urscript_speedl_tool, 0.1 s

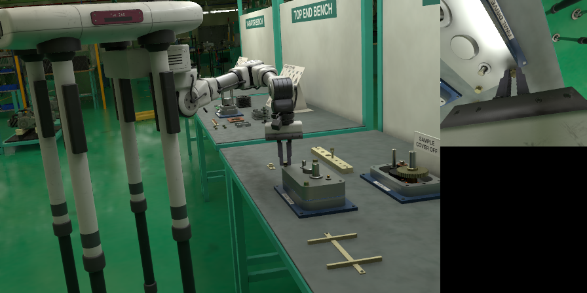R 168 393 1366, 0 100 0, -99 0 13, 12. Base. Camera 1309, -2 23 97, 100 9 0

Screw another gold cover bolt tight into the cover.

speedl(in_tool([0.004, -0.003, 0.002, -0.02, -0.02, 2.17]), a=5)
rq_move(255)
set_base([0.000, 0.000, 0.00])
